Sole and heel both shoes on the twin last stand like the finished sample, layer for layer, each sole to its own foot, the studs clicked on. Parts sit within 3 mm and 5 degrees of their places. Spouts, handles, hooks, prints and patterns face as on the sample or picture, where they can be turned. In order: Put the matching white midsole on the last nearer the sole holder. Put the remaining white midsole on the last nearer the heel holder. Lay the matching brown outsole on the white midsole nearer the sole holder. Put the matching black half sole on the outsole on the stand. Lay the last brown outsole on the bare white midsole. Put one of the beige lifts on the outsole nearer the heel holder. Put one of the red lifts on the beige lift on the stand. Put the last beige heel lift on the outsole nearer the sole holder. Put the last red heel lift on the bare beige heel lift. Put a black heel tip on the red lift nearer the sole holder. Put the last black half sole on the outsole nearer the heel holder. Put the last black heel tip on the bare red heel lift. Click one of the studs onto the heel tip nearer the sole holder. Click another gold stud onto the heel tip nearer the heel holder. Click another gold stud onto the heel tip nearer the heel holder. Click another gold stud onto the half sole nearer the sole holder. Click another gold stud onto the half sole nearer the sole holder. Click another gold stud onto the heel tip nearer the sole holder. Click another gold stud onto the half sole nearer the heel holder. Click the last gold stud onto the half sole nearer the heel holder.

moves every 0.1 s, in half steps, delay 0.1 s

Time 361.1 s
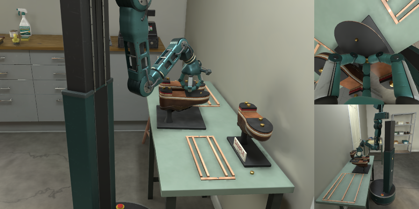C523 R548623581502600506407504464009t500488636i511506637m488507637e491599530

Rt500520482i474485470m526485472
hold
Rt500516487i479488479m521488480
Rt500506496i492495494m508495494
Rt500499500i501500500m499500500
Rt500498500
Rt500497500i502501500m498501500
Rt500497500i503501500m497502500
Rt500495500i505503500m496503500
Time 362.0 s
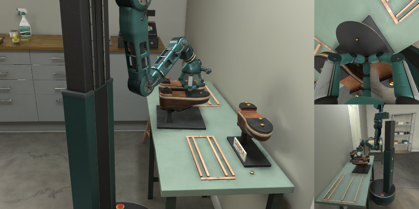C523 R548622582502600506407504464011t500486637i512507638m487507637e491598530

Ri504502499m497501500
hold
hold
R500500500
R500488500
R500476498500502500500
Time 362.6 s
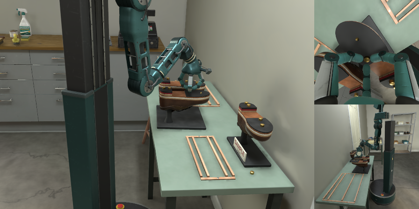C523 R548622581502600506407504464021t500482637i516509637m484509637e491598530

R502474490502512500500
R504478478502520500500
R507482459502528500500
R508486441502532500500
R513494423504536501500
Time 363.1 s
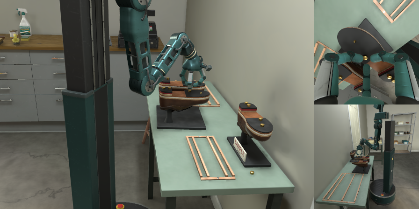C523 R549616577503600507403504477021t500482637i516509637m484509637e492598531

R515500409506538501500
R517504401506540501500
R517508397506538501500
R520514394506538503500
R522518392506538503500
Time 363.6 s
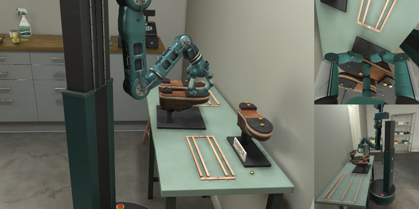C523 R553616553505599512401503511021t500482637i516509637m484509637e486599524

R524520393506538501500
R524522393506538501500
R526526393506538503500
R528528393506540503500
R530532395506538503500
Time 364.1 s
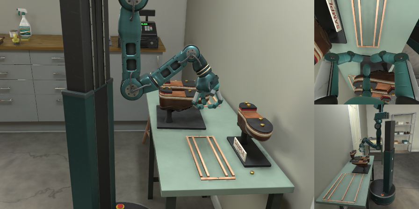C523 R559621528507598516409499542021t500481637i516509637m484509637e483599522

R531534398506538503500
R533536398505538505500
R537538401507538505500
R540540405507538505500
R544544408507538505500
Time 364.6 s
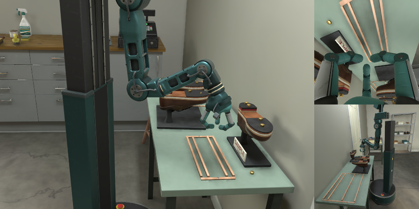C523 R567630501509597521429492570021t500481637i516509637m484509637e493599519

R545546414507538505500
R550548421507538505500
R556552432507538507500
R560554443507538507500
R565554462505536507500
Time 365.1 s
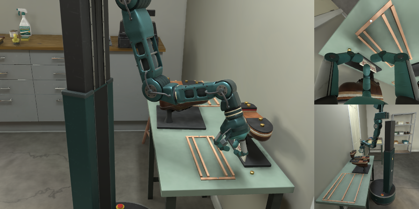C523 R580643476512596526461480590021t500481637i516509637m484509637e509594509

R568552481503532507500
R562544502503526505500
R552534517501520504500
R537524522500512502500
R527514521500508502500
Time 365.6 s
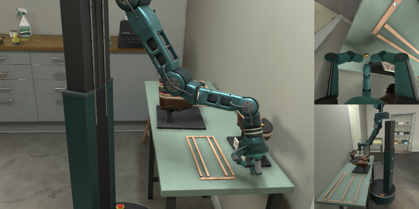C523 R596656472513595527487474596021t500481637i516509637m484509637e527584502

hold
R504500503
R500500500
R500500500
hold
R500508502
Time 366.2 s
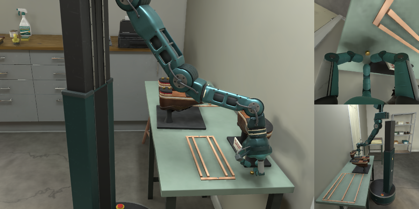C523 R599658475513595527491474596021t500481637i516509637m484509637e531582502

R501516506
R503522509
R503522509
R501522508
R501520508
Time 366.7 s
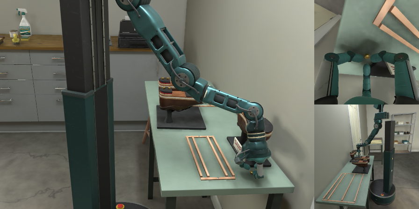C523 R600662477513595527491474596021t500481637i516509637m484509637e533581502

R501514506
R501508504
R500504502
hold
hold
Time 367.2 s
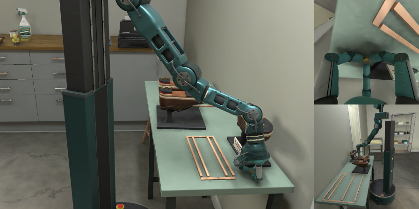C523 R600665478513595527491474596021t500481637i516509637m484509637e534580502

R500500500t500504500i497498500m503498500
Rt500506500i495497500m505497500
hold
Rt500505500i495497500m505497500
Rt500505500i495497500m505497500
Rt500500499i499499499m501499499
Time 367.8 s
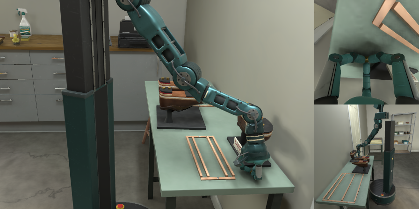C523 R600665478513595527491474596010t500488637i512507637m488507638e534580502

R500502500t500502497i496498496m504498496
Rt500503496i495497494m506497494
Ri495497496
R500494498
R499490496
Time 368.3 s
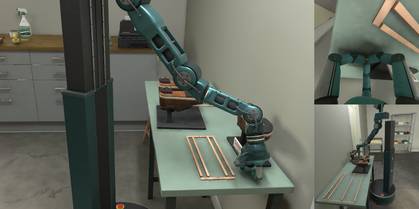C523 R600665478513595527491474596010t500488636i512507637m488507637e534580502

R499484494
R497482493
R499480492
R497480493
R499480494
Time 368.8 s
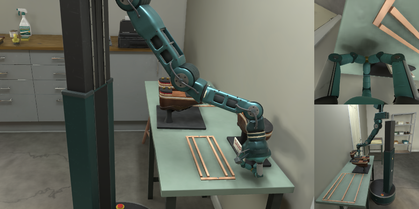C523 R600661476513595527491474596010t500488636i512507637m488507637e532581502

R499482494
hold
R500496498
hold
hold
R488494490500496500500t500507495i488493491m512493490
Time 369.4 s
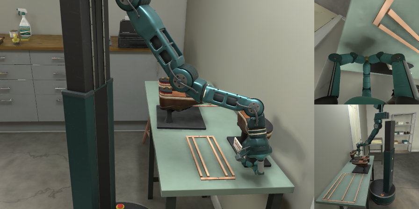C523 R599658475513595527491474596010t500488636i512507637m488507637e531582502

R475484482498492498500t500514490i480489482m521488481
R457472479497484495500t500520483i474485472m527485470
R444460484497476495500
R439446504494470497500
R441438527492466497500
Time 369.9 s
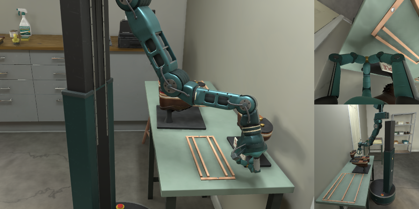C523 R591652471513596526480477595009t500488636i512507637m488507637e522588503

R447438548490462498500
R455438561492462499500
R463440573492462501500
R468442580492462501500
R471446588491460503500
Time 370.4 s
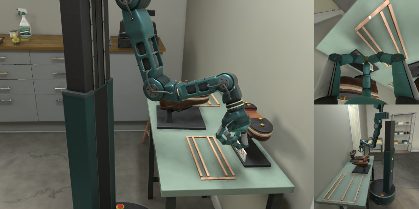C523 R578636483507597521450485585009t500488636i512507637m488507637e507595512

R475450591493462503500
R477452598495462503500
R481454600495462503500
R483460603495460503500
R484464605497460504500
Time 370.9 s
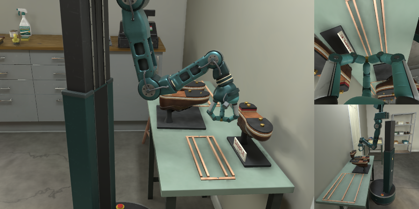C523 R571623507499599515424490564009t500488636i512507637m488507637e502597519

R486468607497462506500
R488472607497462506500
R488478609499460504500
R487482611501460504500
R489486612502462502500
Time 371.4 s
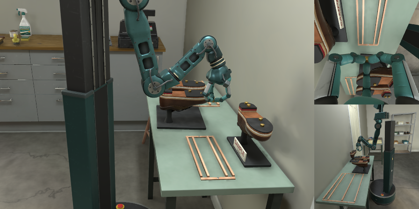C523 R566615535491599509406489533009t500488636i512507637m488507637e504597526

R489494612502462502500
R488502609502462502500
R488506606504462503500
R490510594504466501500
R491514580504472501500
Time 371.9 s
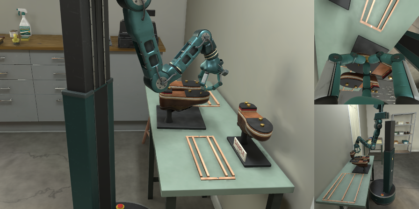C523 R563614564487599505401487499009t500488636i512507637m488507637e507595535

R492514558504480499500
R496510538504486499500
R497506520
hold
hold
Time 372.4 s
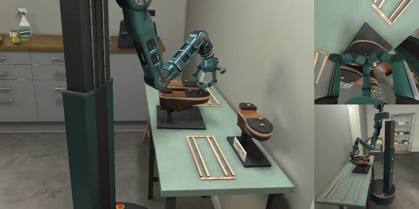C523 R561617578486599505403487481009t500488636i512507637m488507637e508594539

hold
hold
R500502498502500502500
R502502498503500507500
R502504500503500509500
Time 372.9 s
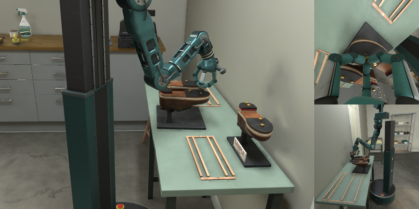C523 R561617578485599506403486481009t500488636i512507637m488507637e508594539

R500504500503500507500
R500506500503502507500
R500508500503502507500
R502512500501500506500
R502516500501500506500i473486473m528485469
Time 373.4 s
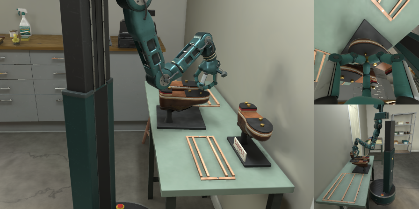C523 R561618578479597508404481482009t500488636i512507637m488507637e509594539

R500518500
R500518500
R500512500
hold
hold
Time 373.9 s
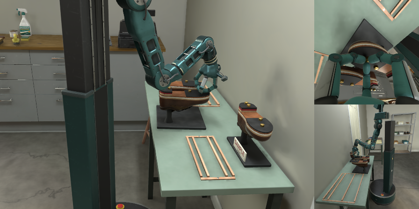C523 R561622578476597509404478482009t500488636i512507637m488507637e509594538

hold
R498502500
R498506500
R498512500
R498522500
R496528499
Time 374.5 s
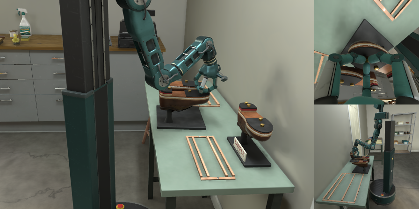C523 R561623578477597509404479482010t500488636i512507637m488507637e509594538

R496534499i473485472m527484471
R496534501
hold
hold
R498520500
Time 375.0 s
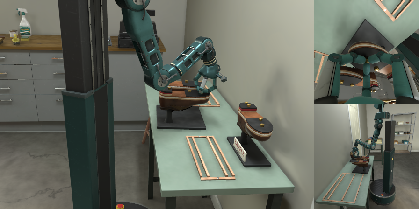C523 R561623578478597510404480482010t500488635i512507636m488507636e508594538

R500508500
R500500498
R500494498
hold
R498494500
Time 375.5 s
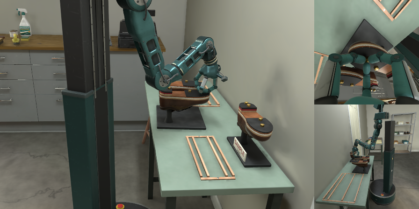C523 R562623578476597509404478482009t500488636i512507637m488507637e509594538

hold
hold
Rt500511492i484491487m516491487
Rt500499500i499500500m501500500
Ri501500500m499500500
Rt500498500i502501500m498501500
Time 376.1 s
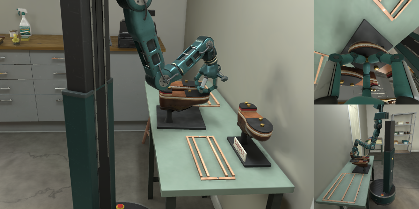C523 R562623578476597509404478482009t500488637i511507638m489507638e509594538

Rt500497500i503502500m497502500
Rt500497500i503502500m497502500
Rt500495499i504502499m496502499
hold
Ri501501499
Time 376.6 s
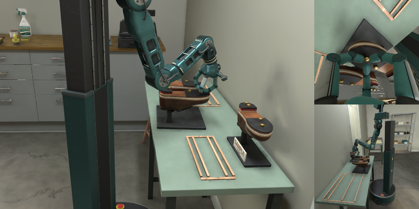C523 R561622578476597509404478482017t500484637i515508637m485508637e509594538

hold
R500492498
R500476500t500501501
R506452503502500498500m501500500
R511432508505500495500
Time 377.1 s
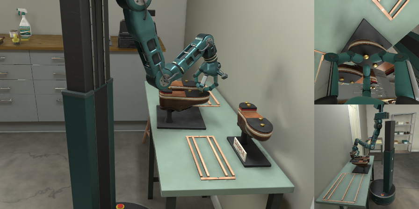C523 R561619578476597509404478482021t500481637i516509636m484510637e510593539

R516418511508500489500t500494500i505503500m495503500
R522412516511500486500t500488500i510506500m490506500
R524410516511500484500t500485503i514508504m486508504
R524416516511500484500t500485509i516509512m485509512
R520430514508500489500t500487513i513508514m487508514
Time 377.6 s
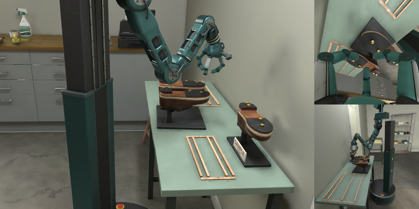C523 R567597581488598517402492481045t500469639i527515639m473515639e518589544

R514448511505500495500t500491510
R509470506
R504488503
hold
Rt500499500
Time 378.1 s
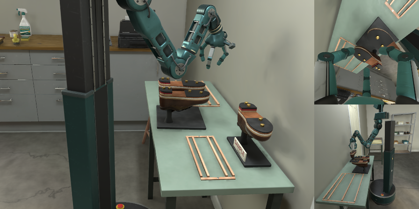C523 R570587583492598520402496480070t500458651i538522651m462522651e525584548

hold
hold
R500500500
hold
hold
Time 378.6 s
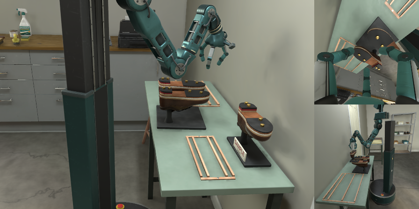C523 R570587583492598520402496480070t500457651i538522651m462522651e525584548

hold
hold
hold
hold
hold
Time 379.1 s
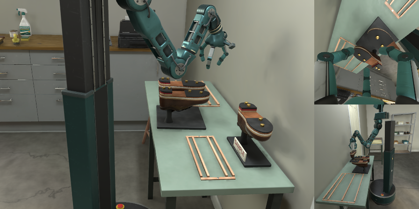C523 R570587583492598520402496480070t500457651i538522651m462522651e525584548

done
